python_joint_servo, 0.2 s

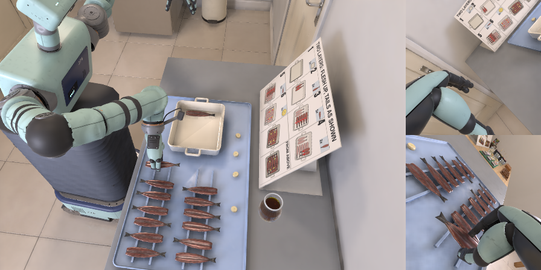R joints 131 62 -113 114 -127 119 -68, 500 -238 52, 0 0 -100, 13 -99 0, 12, tips 13 21 104, 13 55 105, 6 36 60. L joints 91 112 -38 126 131 -97 75, 434 322 225, 0 0 -100, -100 0 0, 81, tips 13 10 103, 18 -89 104, 3 -90 105. Torso joints 139. Base. Camera 725 -654 827, -12 58 -81, 98 20 0
right.servo_j([2.286, 1.083, -1.968, 1.986, -2.214, 2.081, -1.189])
right.gripper.move(0.012)
right.move_thumb(0.013, 0.021, 0.104)
right.move_index(0.013, 0.055, 0.105)
right.move_middle(0.006, 0.036, 0.060)
left.servo_j([1.582, 1.959, -0.669, 2.193, 2.284, -1.697, 1.306])
left.gripper.move(0.081)
left.move_thumb(0.013, 0.010, 0.103)
left.move_index(0.018, -0.089, 0.104)
left.move_middle(0.003, -0.090, 0.105)
torso.move(0.139)
base.move(0.000, 0.000, 0.000)

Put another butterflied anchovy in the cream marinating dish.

right.servo_j([2.314, 0.997, -1.925, 1.883, -2.148, 2.117, -1.228])
right.gripper.move(0.000)
right.move_thumb(0.013, 0.024, 0.104)
right.move_index(0.013, 0.052, 0.105)
right.move_middle(0.006, 0.036, 0.059)
left.servo_j([1.580, 1.958, -0.671, 2.190, 2.281, -1.695, 1.304])
